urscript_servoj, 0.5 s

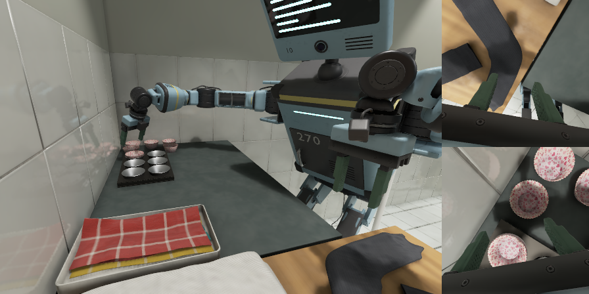R joints 122 59 -87 63 68 -83 68, 618 -602 89, 17 -34 -92, -89 -45 0, 88. L joints 127 55 -77 124 -78 103 -115, 421 237 163, 0 0 -100, -10 -100 0, 55. Torso joints 320. Base. Camera 836 367 357, -57 -77 -30, -81 59 3
servoj([2.1325, 1.0351, -1.5260, 1.1082, 1.1842, -1.4516, 1.1923]) # right
rq_move(51) # right
servoj([2.2214, 0.9587, -1.3357, 2.1594, -1.3687, 1.7934, -2.0113]) # left
rq_move(128) # left
set_torso([0.320])
set_base([0.000, 0.000, 0.0000])

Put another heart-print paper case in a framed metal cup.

servoj([2.1084, 1.0490, -1.5459, 0.9632, 1.1679, -1.3453, 1.0991]) # right
servoj([2.2177, 0.9593, -1.3381, 2.1597, -1.3721, 1.7907, -2.0123]) # left
set_torso([0.322])
